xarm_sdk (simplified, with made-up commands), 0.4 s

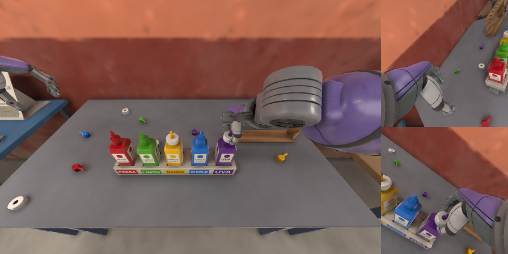R 437 -123 190, 0 1 -100, 100 1 0, 31, tips 15 22 124, 24 68 125, 6 68 125, -10 42 57. L 490 437 287, 0 0 -100, -86 50 0, 65, tips 15 -7 125, 21 -86 126, 4 -87 126, -12 -86 121. Base. Head 0 45. Camera 176 0 487, 71 0 -71, 0 -100 0
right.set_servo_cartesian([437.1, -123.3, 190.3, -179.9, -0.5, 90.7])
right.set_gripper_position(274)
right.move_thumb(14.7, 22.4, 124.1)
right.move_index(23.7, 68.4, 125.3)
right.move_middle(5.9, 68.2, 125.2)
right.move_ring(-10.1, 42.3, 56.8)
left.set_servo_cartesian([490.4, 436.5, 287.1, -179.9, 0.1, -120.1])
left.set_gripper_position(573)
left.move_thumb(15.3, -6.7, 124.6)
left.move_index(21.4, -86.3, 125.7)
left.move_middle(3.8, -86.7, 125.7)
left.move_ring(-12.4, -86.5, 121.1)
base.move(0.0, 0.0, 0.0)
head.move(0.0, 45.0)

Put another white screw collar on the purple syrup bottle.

right.set_servo_cartesian([437.7, -124.4, 189.5, -180.1, 0.3, 68.1])
right.set_gripper_position(297)
right.move_thumb(14.7, 20.5, 124.1)
right.move_index(23.8, 69.6, 125.1)
right.move_middle(5.9, 69.0, 125.0)
right.move_ring(-10.2, 42.3, 56.9)
left.set_servo_cartesian([490.8, 436.6, 286.9, -179.9, 0.0, -120.1])
left.set_gripper_position(575)
left.move_index(21.4, -87.0, 125.7)
left.move_middle(3.8, -87.2, 125.7)
left.move_ring(-12.4, -86.7, 121.2)
base.move(0.1, 0.0, 0.0)
